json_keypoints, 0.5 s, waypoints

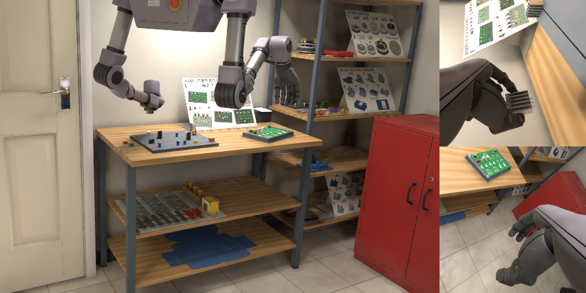R 313 -288 283, -21 -6 -98, 98 0 -21, 60, tips 15 9 125, 24 84 126, 5 84 125, -14 85 122, -36 84 110. L 395 437 138, 18 77 -61, -98 20 -4, 16, tips 15 -25 124, 22 -68 126, 5 -45 63, -12 -43 56, -28 -41 51. Base. Camera -1285 -925 564, 84 47 -27, 51 -86 6
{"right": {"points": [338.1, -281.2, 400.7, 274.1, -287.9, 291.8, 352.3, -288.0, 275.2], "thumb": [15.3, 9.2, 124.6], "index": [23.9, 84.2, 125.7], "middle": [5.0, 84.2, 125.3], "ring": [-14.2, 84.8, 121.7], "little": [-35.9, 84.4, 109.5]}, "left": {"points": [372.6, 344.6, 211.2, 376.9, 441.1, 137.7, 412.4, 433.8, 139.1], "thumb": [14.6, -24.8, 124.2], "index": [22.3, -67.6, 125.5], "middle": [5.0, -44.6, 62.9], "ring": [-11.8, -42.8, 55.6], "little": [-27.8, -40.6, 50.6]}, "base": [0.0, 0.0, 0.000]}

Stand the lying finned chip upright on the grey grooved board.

{"right": {"points": [338.2, -280.4, 400.6, 274.1, -286.7, 291.7, 352.6, -286.8, 275.1], "thumb": [15.4, 8.8, 124.5], "index": [24.0, 84.4, 125.7], "middle": [5.0, 83.7, 125.3], "ring": [-14.6, 85.5, 121.7], "little": [-35.8, 84.3, 109.7]}, "left": {"points": [391.1, 252.5, 186.9, 429.0, 349.9, 126.9, 448.7, 341.5, 129.7], "thumb": [17.7, -41.6, 120.0], "index": [21.3, -50.8, 120.5], "middle": [5.0, -44.6, 62.8], "ring": [-11.7, -42.8, 55.5], "little": [-27.6, -40.6, 50.5]}, "base": [0.1, -0.2, 0.000]}
